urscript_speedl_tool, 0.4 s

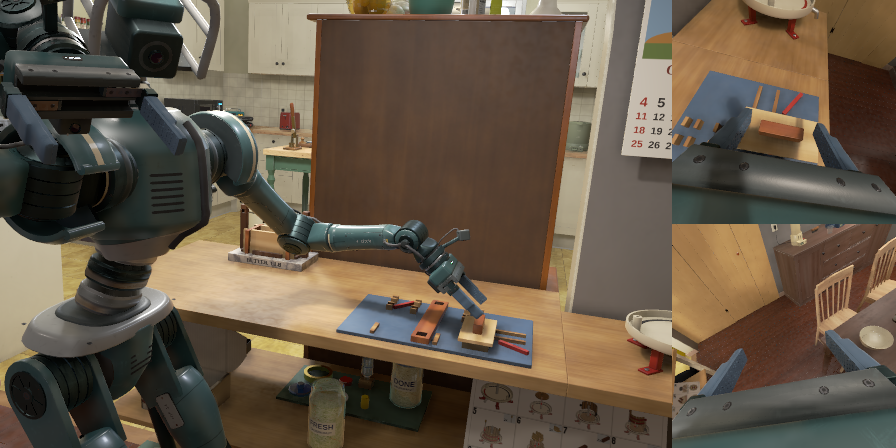R -196 53 520, 63 50 -59, -69 2 -72, 110. L 334 435 1185, 72 64 -25, -32 0 -95, 86. Base. Camera 1324, 1 22 98, 100 -5 0

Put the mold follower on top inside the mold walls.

speedl(in_tool([0.000, 0.000, 0.000, 0.00, 0.00, 0.00]), a=5) # right
rq_move(0) # right
speedl(in_tool([0.000, 0.006, 0.008, -0.02, 0.01, 0.01]), a=5) # left
rq_move(56) # left
set_base([0.000, 0.000, 0.000])
